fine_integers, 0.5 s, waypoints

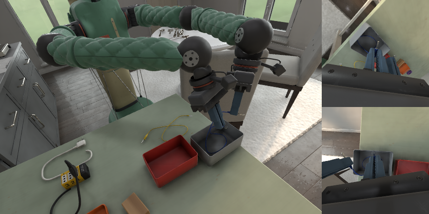R 1120 -80 946, 43 8 -90, 20 -98 1, 3. L 1115 -7 949, 16 -36 -92, 49 -78 39, 7. Camera 1326 -372 1309, -68 37 -64, 56 82 -13
112011,-7991,94576,-30139,-3114,-6886,340,111497,-697,94910,26436,7378,841,664

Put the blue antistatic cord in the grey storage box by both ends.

111303,-9658,87703,-30163,-3832,-6836,0,111191,-3009,88156,27122,5859,533,0
